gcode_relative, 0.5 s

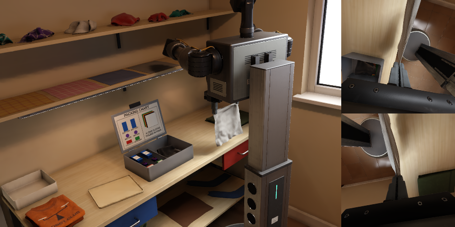R 330 -188 1062, 0 1 -100, 97 24 0, 2. L 282 17 1060, 0 -1 -100, -97 -23 0, 2. Base. Camera -1103 1082 1746, 81 -46 -36, -51 -86 -7

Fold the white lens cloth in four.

T1 G91 G1 X-0.5 Y0.0 Z-0.5 A-0.2 B0.0 C-0.5 S3.3
T2 G91 G1 X-0.1 Y-0.3 Z0.6 A0.3 B0.0 C0.1 S5.0
